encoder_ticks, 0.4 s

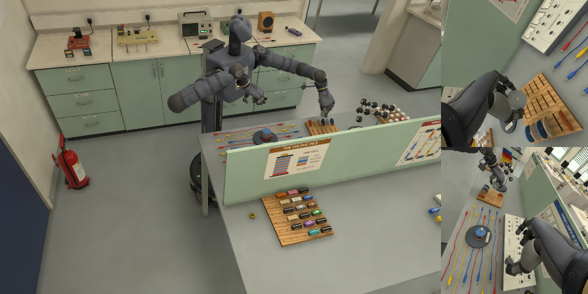R joints 133 76 -93 131 -67 76 -150, 358 -210 349, -6 9 -99, 84 54 0, 40, tips 15 9 116, 15 85 117, 7 43 74, -10 40 66, -22 39 60. L joints 63 44 -50 104 56 -80 2, 598 206 177, 17 25 -95, -76 64 3, 30, tips 15 -15 124, 15 -76 125, 6 -44 64, -10 -42 58, -22 -41 52. Torso joints 711. Base. Camera 1008 -1283 1238, -45 56 -70, 76 65 3
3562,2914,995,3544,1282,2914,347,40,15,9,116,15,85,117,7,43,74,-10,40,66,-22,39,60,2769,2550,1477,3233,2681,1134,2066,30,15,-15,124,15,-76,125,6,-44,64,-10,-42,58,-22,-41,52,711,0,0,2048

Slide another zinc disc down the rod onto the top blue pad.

3563,2914,995,3544,1282,2914,347,40,15,9,116,15,86,117,7,43,75,-10,40,66,-21,39,59,2755,2493,1524,3277,2834,1074,2178,14,14,-22,123,16,-68,124,6,-44,64,-10,-42,58,-21,-41,53,711,0,0,2048
